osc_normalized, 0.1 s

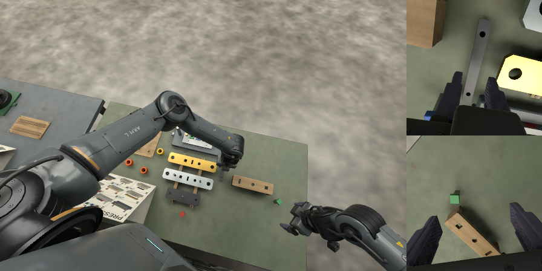R 350 -300 212, 0 0 -100, -98 18 0, 94. L 410 31 63, 0 0 -100, -40 92 0, 34. Base. Camera 206 31 939, 30 20 -93, 56 -83 0

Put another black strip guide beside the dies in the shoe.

[0.000, 0.000, 0.000, 0.000, 0.000, 0.000, -1.00, 0.000, 0.000, 0.000, 0.000, 0.000, 0.000, 0.28, 0.000, 0.000, 0.000]
